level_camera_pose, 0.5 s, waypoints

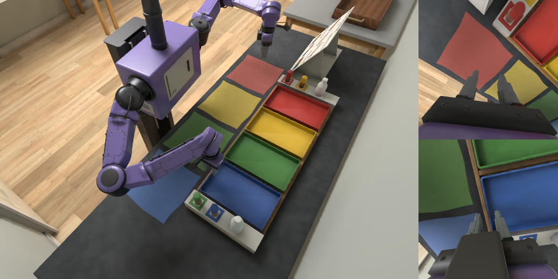R -15 911 471, 1 100 0, 82 -1 -57, 30. L 258 808 1077, 0 100 0, -12 0 -99, 44. Base. Camera 1800, -2 83 56, 100 3 0
R496728368501600500582499443030 L564702519500600500488500401044 B500500500

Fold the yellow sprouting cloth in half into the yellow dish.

R496725368500600500582500443030
